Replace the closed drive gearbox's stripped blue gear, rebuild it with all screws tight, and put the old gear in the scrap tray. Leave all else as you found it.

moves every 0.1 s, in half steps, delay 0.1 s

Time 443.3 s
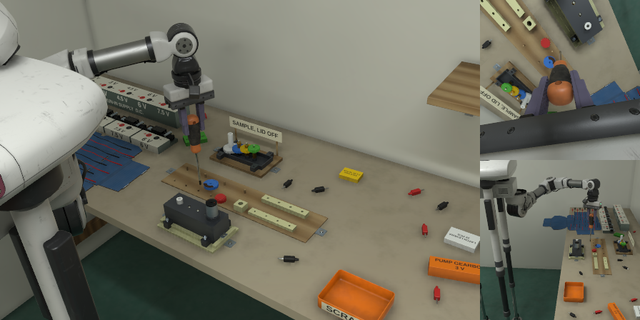C533 R462673540500600500413500451031e376626512

R502472472
R505464455
R508468443
R507480432
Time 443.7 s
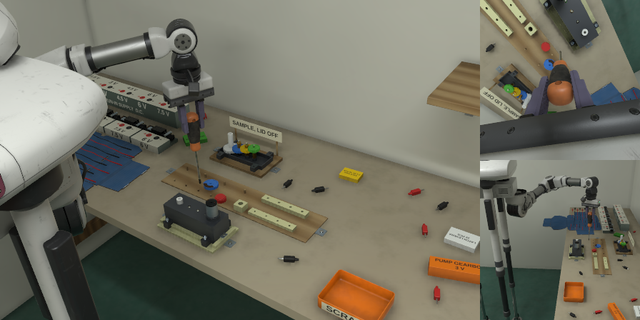C533 R462668534500600500413500451031e375623511

R505494428
R503502428
R501506433
R494512447
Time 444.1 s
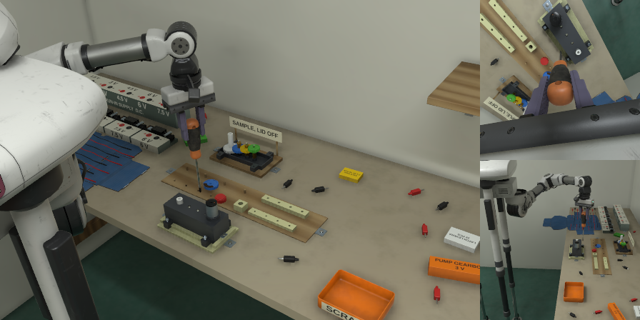C533 R464666520500600501413500451031e374620510

R489516463
R491512482
R497504495
R500500500
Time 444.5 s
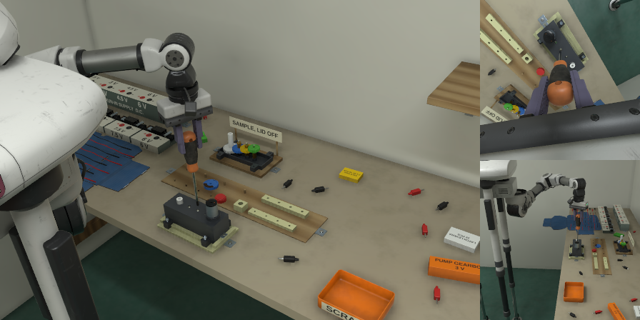C533 R462669511500600500413500451031e372620509

hold
Re502508504
R497504499
R497508499
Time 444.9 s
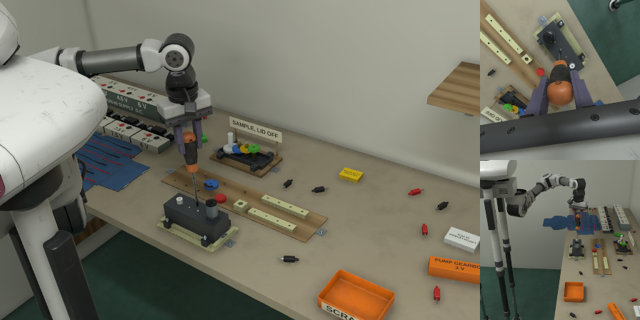C533 R462669511500600500413500451031e372621509

R497510499
R499510498
R500510500
R500510500
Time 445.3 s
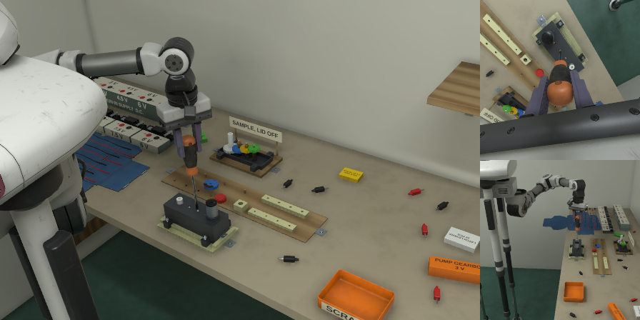C533 R462671511500600500413500451031e371622509

R500510500
R500512500
R500512500
hold
R500508500
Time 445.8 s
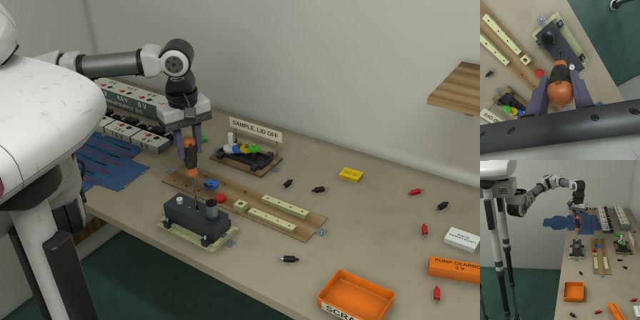C533 R462672511500600500413500451031e371622509

R500506500
R500502500
R500498500
R500494500
R500490500
hold
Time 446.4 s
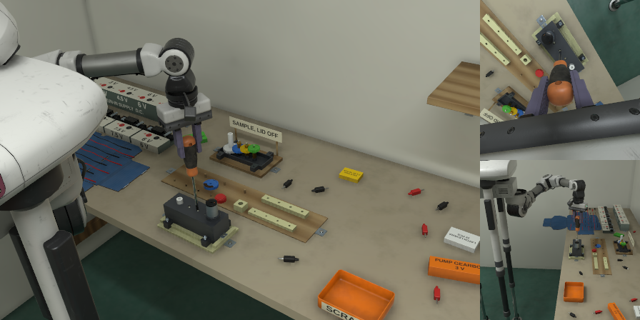C533 R462671511500600500413500451031e371622509

hold
hold
R503490512500494500500
R508482525500486500500
